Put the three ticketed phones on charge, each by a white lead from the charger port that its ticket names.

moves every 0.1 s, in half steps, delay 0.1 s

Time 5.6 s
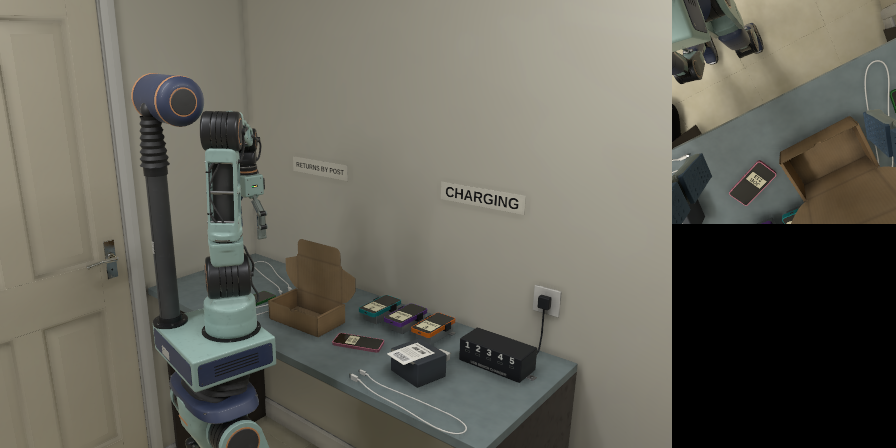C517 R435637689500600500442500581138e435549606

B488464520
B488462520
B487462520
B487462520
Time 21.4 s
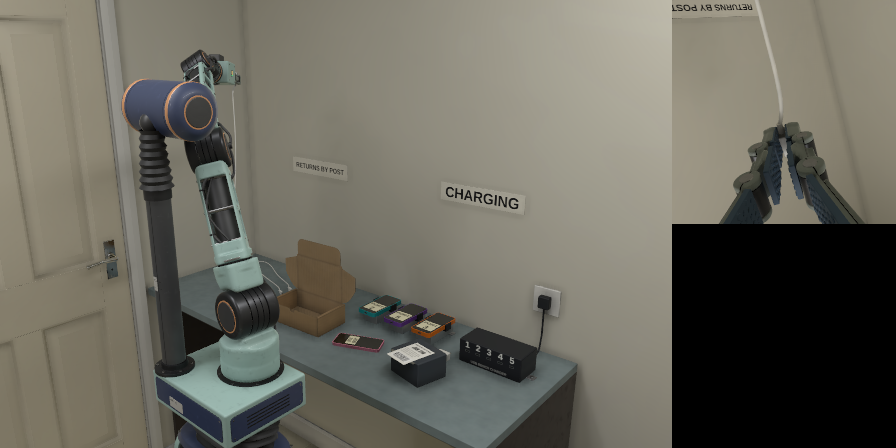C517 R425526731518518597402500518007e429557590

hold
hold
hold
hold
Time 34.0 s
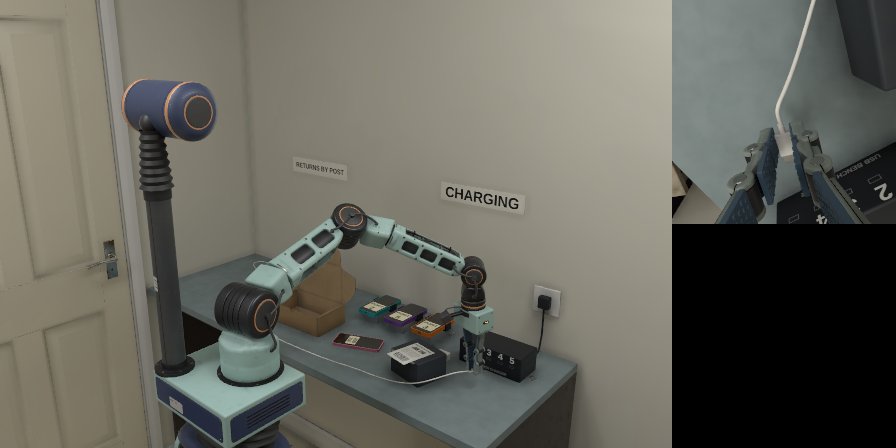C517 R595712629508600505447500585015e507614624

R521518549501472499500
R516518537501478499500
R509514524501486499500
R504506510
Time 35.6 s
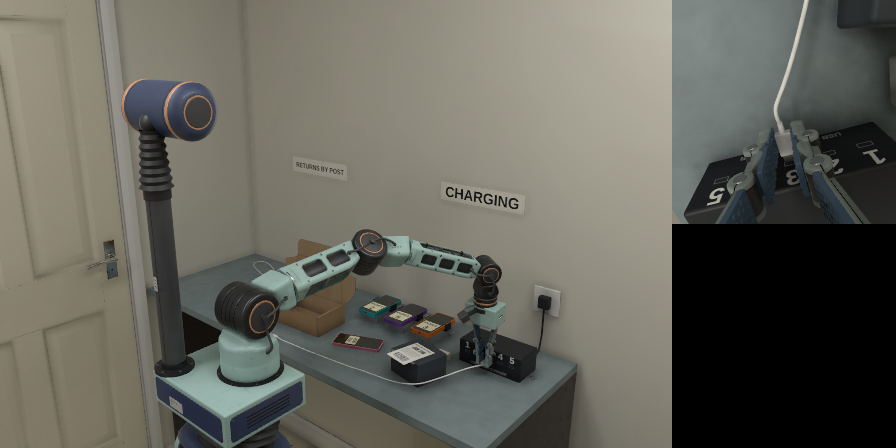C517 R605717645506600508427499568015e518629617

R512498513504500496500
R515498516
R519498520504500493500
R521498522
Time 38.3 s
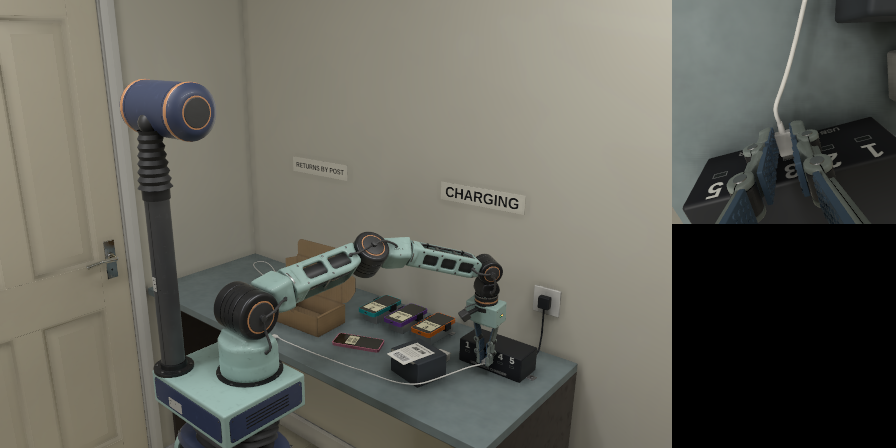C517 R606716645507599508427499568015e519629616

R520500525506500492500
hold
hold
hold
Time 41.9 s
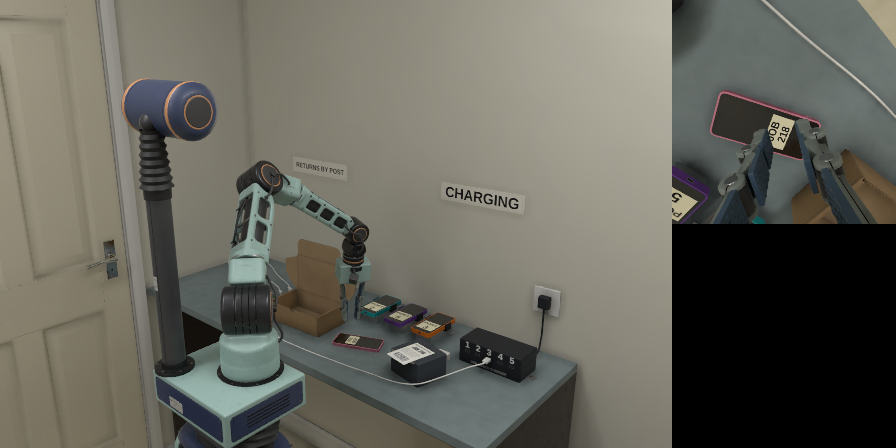C517 R508699684497599513404501471026e451585631

R388502542501464501500
R387506543500464503500
R388510542500464503500e460510502
R391524539501466501500e459520509
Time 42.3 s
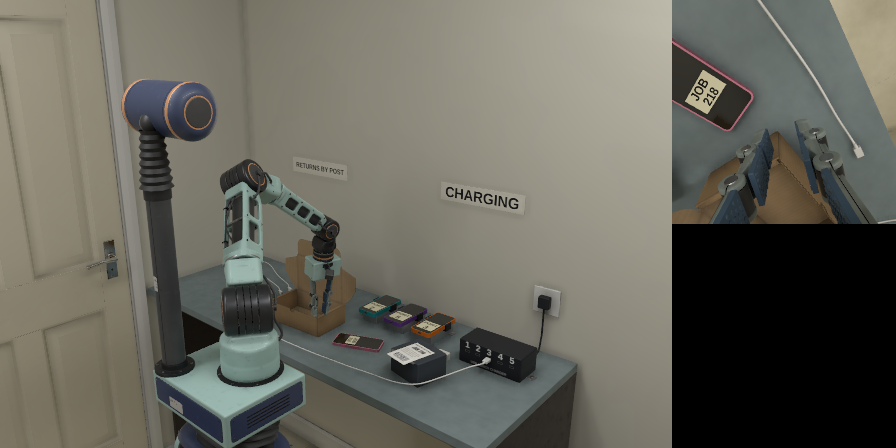C517 R481700695492599512417500444026e439585629

R400534537501472501500e464526512
R410538533501478501500e471528513
R423532529501482501500e474526511
R437524524501488501500
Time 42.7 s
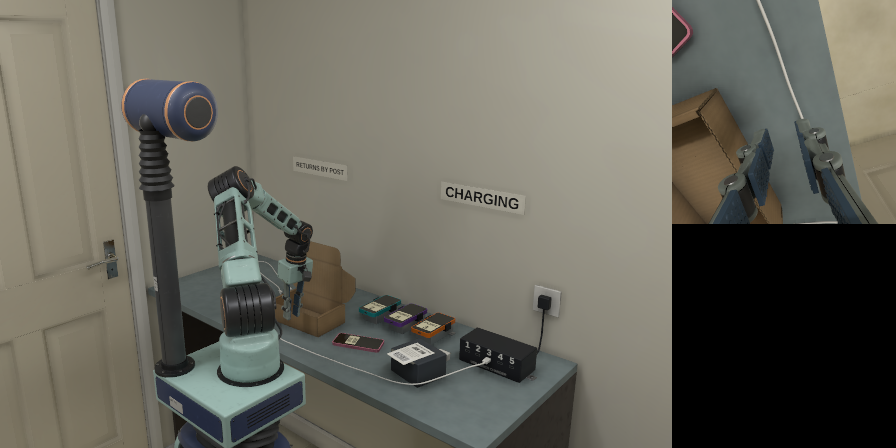C517 R462706702489599510429500429026e433590631

R451518518501492501500
R474510511
R491504503
hold
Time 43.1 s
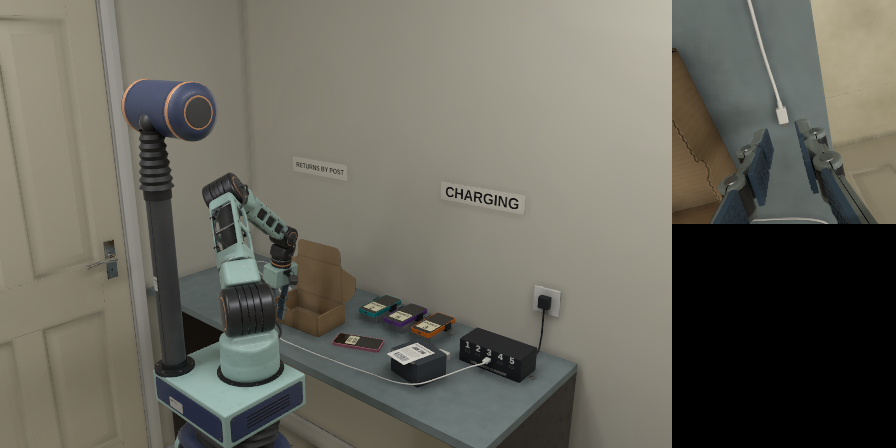C517 R451710706488599510434500425026e429593633

hold
R501522501493504493500
R501544501486508485500
R499556501485510484500
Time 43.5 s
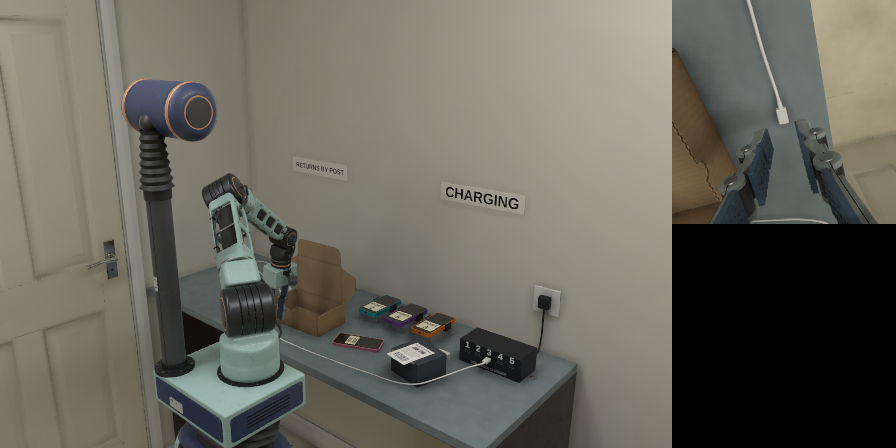C517 R451713706492599507433500426026e426599635

R500552500486508485500
R503544500492506491500
R500536500496504496500e488534508
R501524499
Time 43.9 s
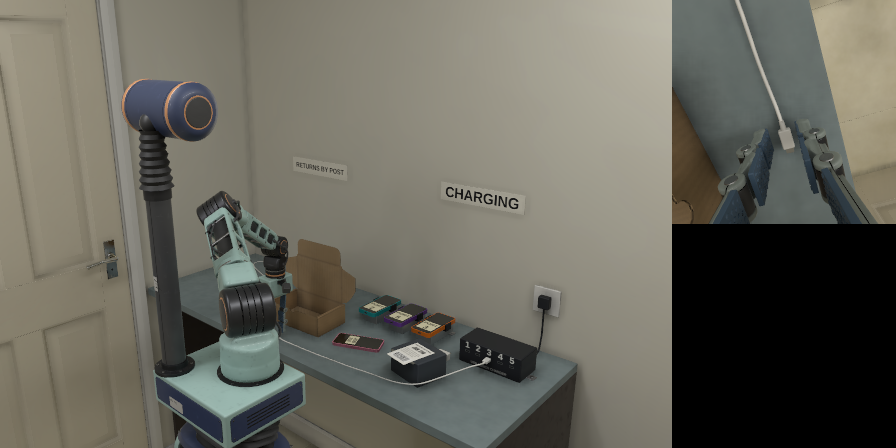C517 R451723707500600499429499430026e423609639

R499514499
R500506500
hold
hold
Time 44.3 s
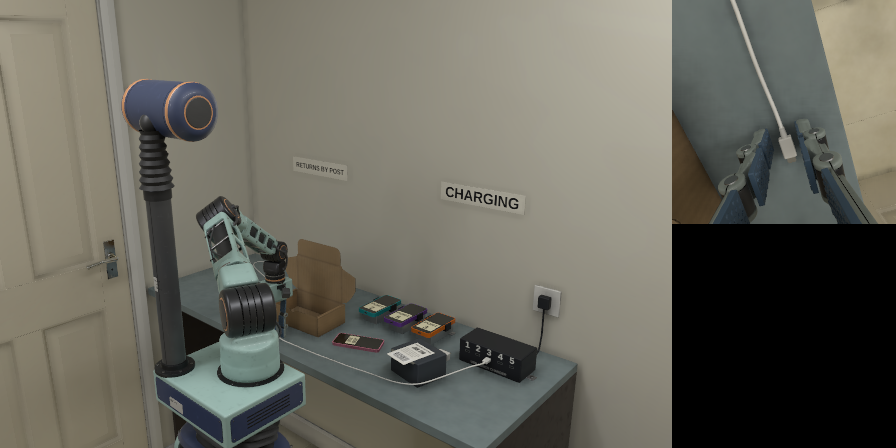C517 R451726706501600498428500430026e423610639

R500504500500500500474
hold
hold
hold
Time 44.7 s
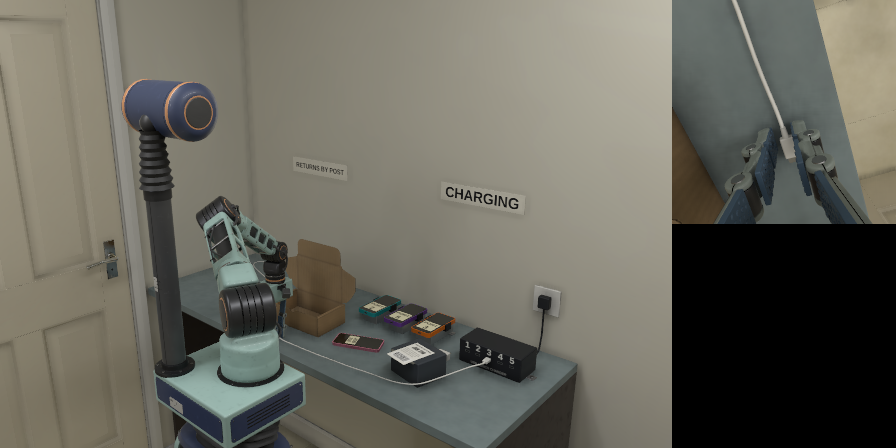C517 R451726707501600499428500430012e423610639

hold
hold
R504486496500502500500
R513460488500508500500
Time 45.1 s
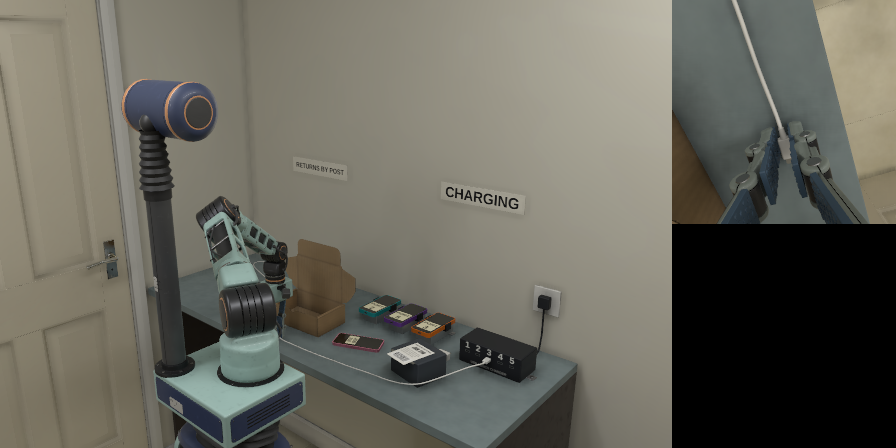C517 R452725706501600499428500431011e423610639

R532440475501514501500
R551440460501520501500e509442478
R567454448501526501500e513448479
R577472439501532501500e520456484
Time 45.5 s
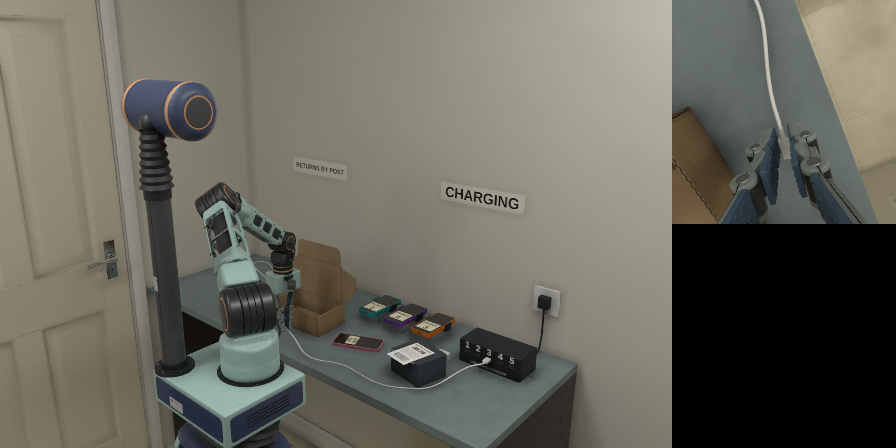C517 R461714698500600500419500442011e425598634

R588486436501540501500
R595494443501546501500
R602498456503550500500
R607498473503550500500e545504513
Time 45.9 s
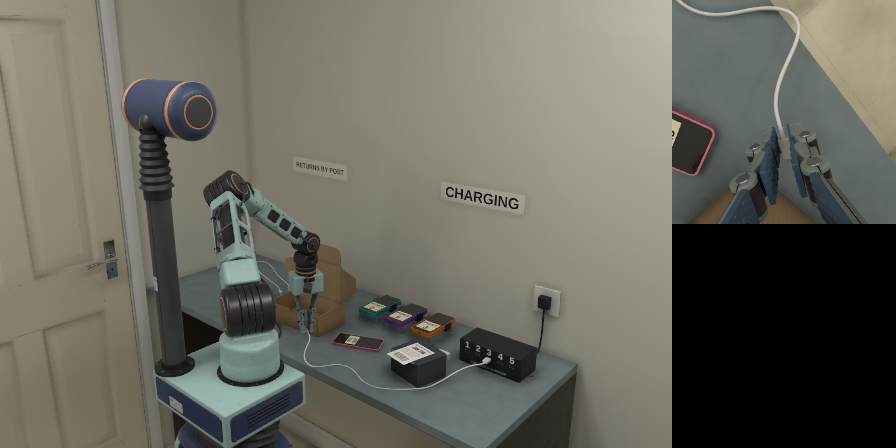C517 R479712686499600503406499467011e430592632

R611494489503550500500e546518520
R615492499503550500500e553522521
R616488503504548499500e557522520
R614486505504548499500e557524517
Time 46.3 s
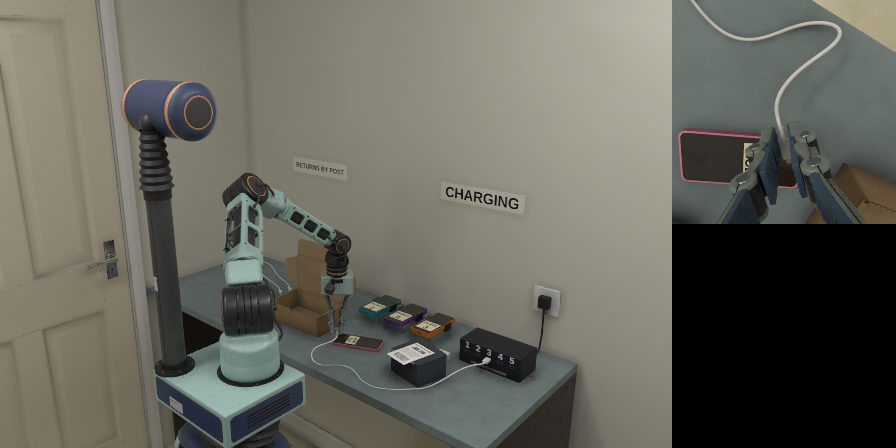C517 R506710684500600506400500509011e445596637

R610486506506548497500e559526516
R616486503504550496500e560530515
R615486502506548497500e563532512
R613486501506544497500
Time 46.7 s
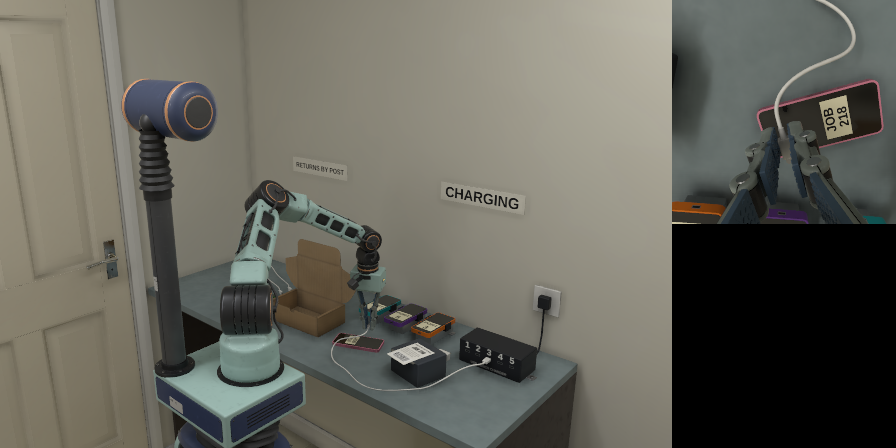C517 R528707685503600508408500540011e455600640

R609492499503538497500
R598504496503530497500
R578522495503522497500
R550538497503514497500
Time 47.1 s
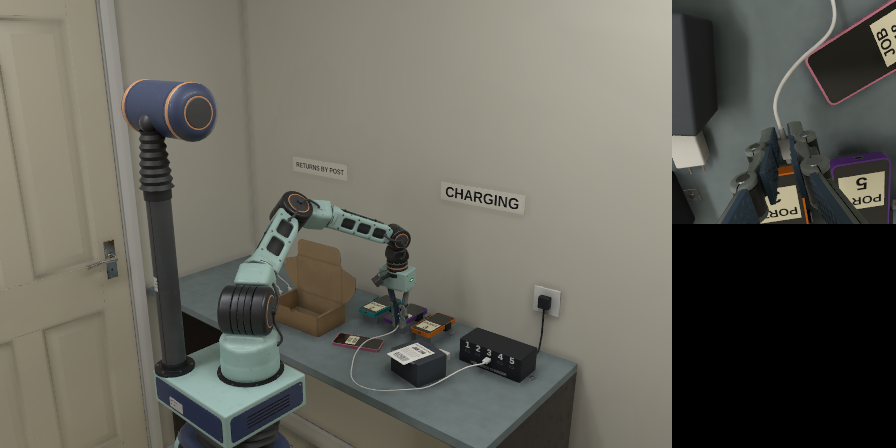C517 R552707684507599508423500564011e473610641

R524548499501510499500
R511548500501506499500e510532507
R506536500501504499500e503522506
R501518499e501512504
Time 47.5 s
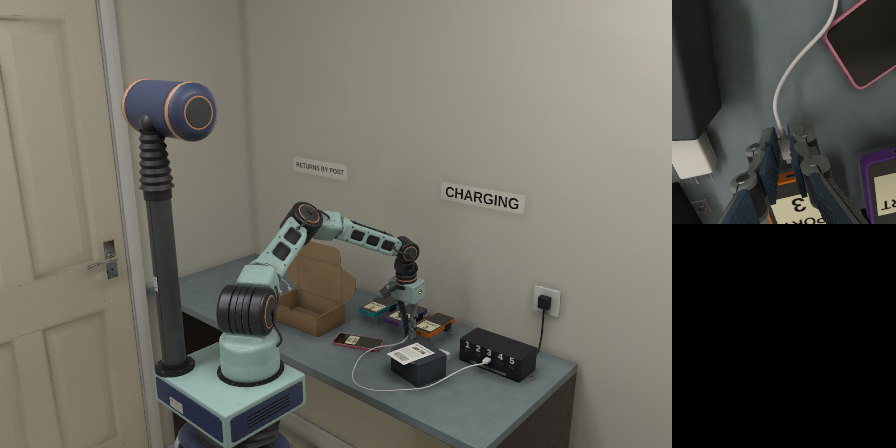C517 R556716684508599509427500568011e477616642

hold
hold
hold
R510498505
R521498511
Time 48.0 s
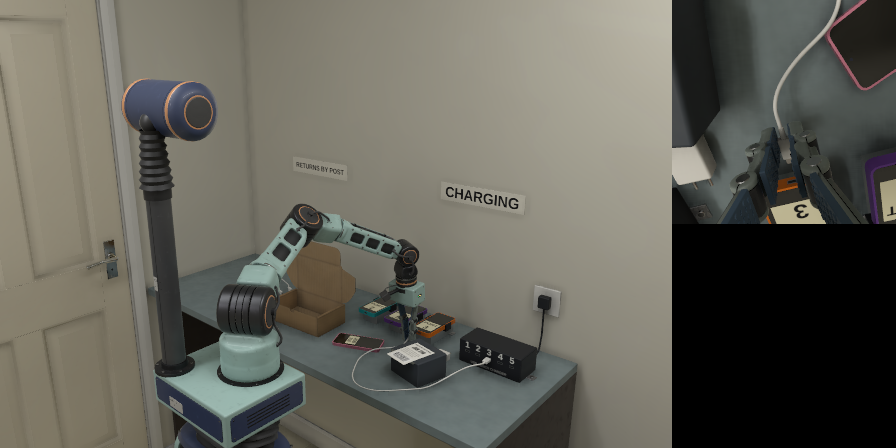C517 R556717684508599509427500568011e477618642

R521502511
R514502512
R508500512
R505500509
